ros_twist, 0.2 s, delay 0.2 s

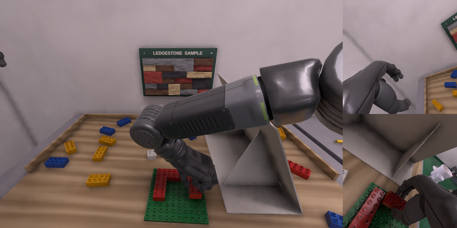R 446 -47 61, 0 -1 -100, -2 -100 1, 27, tips 15 25 124, 23 67 125, 6 67 125, -10 43 56, -22 42 51. L 448 366 360, 49 18 -85, -80 -30 -53, 50, tips 15 -14 124, 23 -80 126, 6 -80 126, -10 -40 66, -22 -40 59. Base. Camera 175 6 426, 88 4 -48, 4 -100 -1

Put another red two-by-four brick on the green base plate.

right_twist: {linear: {x: 0.004, y: 0.001, z: -0.018}, angular: {x: 0.00, y: 0.00, z: 0.00}}
right_gripper: {position: 0.012}
right_thumb: {thumb_x: 0.000, thumb_y: 0.000, thumb_z: 0.000}
right_index: {index_x: 0.000, index_y: 0.000, index_z: 0.000}
right_middle: {middle_x: 0.000, middle_y: 0.000, middle_z: 0.000}
right_ring: {ring_x: 0.000, ring_y: 0.000, ring_z: 0.000}
right_little: {little_x: 0.000, little_y: 0.000, little_z: 0.000}
left_twist: {linear: {x: -0.003, y: -0.001, z: 0.001}, angular: {x: 0.00, y: 0.00, z: 0.00}}
left_gripper: {position: 0.050}
left_thumb: {thumb_x: 0.000, thumb_y: 0.000, thumb_z: 0.000}
left_index: {index_x: 0.000, index_y: 0.000, index_z: 0.000}
left_middle: {middle_x: 0.000, middle_y: 0.000, middle_z: 0.000}
left_ring: {ring_x: 0.000, ring_y: 0.000, ring_z: 0.000}
left_little: {little_x: 0.000, little_y: 0.000, little_z: 0.000}
cmd_vel: {linear: {x: 0.000, y: 0.000}, angular: {z: 0.00}}
